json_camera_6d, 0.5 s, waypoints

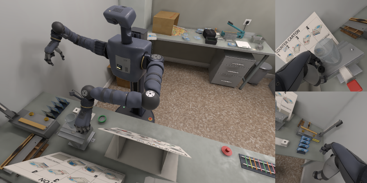R -574 -219 908, 0 70 71, -62 56 -55, 68, tips 15 5 124, 24 88 125, 6 88 125, -10 40 66, -22 39 60. L -296 207 718, 0 70 72, 32 -68 66, 24, tips 15 -19 125, 15 -73 126, 6 -44 74, -10 -40 66, -21 -39 59. Base. Camera 811, 0 -70 -72
{"right": {"position": [-0.574, -0.219, 0.908], "rotation": [0.784, 0.443, -0.436, -0.621, 0.557, -0.551], "gripper": 0.068, "thumb": [0.015, 0.005, 0.124], "index": [0.024, 0.088, 0.125], "middle": [0.006, 0.088, 0.125], "ring": [-0.010, 0.040, 0.066], "little": [-0.022, 0.039, 0.060]}, "left": {"position": [-0.296, 0.207, 0.718], "rotation": [-0.946, -0.231, 0.226, 0.323, -0.678, 0.661], "gripper": 0.024, "thumb": [0.015, -0.019, 0.125], "index": [0.015, -0.073, 0.126], "middle": [0.006, -0.044, 0.074], "ring": [-0.010, -0.040, 0.066], "little": [-0.021, -0.039, 0.059]}, "base": [0.000, 0.000, 0.000]}

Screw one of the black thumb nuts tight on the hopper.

{"right": {"position": [-0.574, -0.218, 0.909], "rotation": [0.784, 0.443, -0.436, -0.621, 0.557, -0.551], "gripper": 0.069, "thumb": [0.015, 0.005, 0.124], "index": [0.024, 0.089, 0.125], "middle": [0.006, 0.088, 0.125], "ring": [-0.010, 0.040, 0.065], "little": [-0.021, 0.039, 0.060]}, "left": {"position": [-0.291, 0.211, 0.714], "rotation": [-0.991, -0.095, 0.091, 0.131, -0.711, 0.691], "gripper": 0.010, "thumb": [0.015, -0.029, 0.125], "index": [0.015, -0.061, 0.126], "middle": [0.006, -0.044, 0.074], "ring": [-0.010, -0.040, 0.066], "little": [-0.021, -0.039, 0.059]}, "base": [0.000, 0.000, -0.001]}
